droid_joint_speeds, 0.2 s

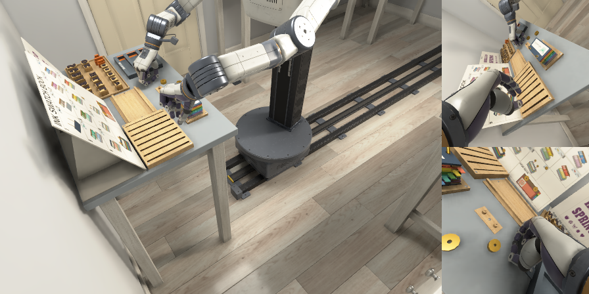R joints 32 43 -37 108 32 -73 35, 575 -225 799, 4 1 -100, 99 12 4, 3, tips 17 33 106, 19 59 108, 7 44 67, -10 41 59, -21 40 54. L joints 79 15 -38 28 86 -91 -101, 731 168 938, 27 -17 -95, 23 97 -11, 13, tips 15 -33 125, 24 -60 125, 7 -61 126, -10 -40 66, -21 -39 60. Torso joints 624. Base. Camera 1077 716 1467, -46 -51 -72, -69 72 -6

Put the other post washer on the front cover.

[0.04, 0.00, 0.01, 0.03, 0.03, -0.06, 0.00, 1.00, 0.000, 0.000, 0.000, 0.000, 0.000, 0.000, 0.000, 0.000, 0.000, 0.000, 0.000, 0.000, 0.000, 0.000, 0.000, 0.01, -0.01, 0.00, -0.02, 0.00, 0.00, -0.01, 0.86, 0.000, 0.000, 0.000, 0.000, 0.000, 0.000, 0.000, 0.000, 0.000, 0.000, 0.000, 0.000, 0.000, 0.000, 0.000, 0.000, 0.000, 0.000, 0.00]
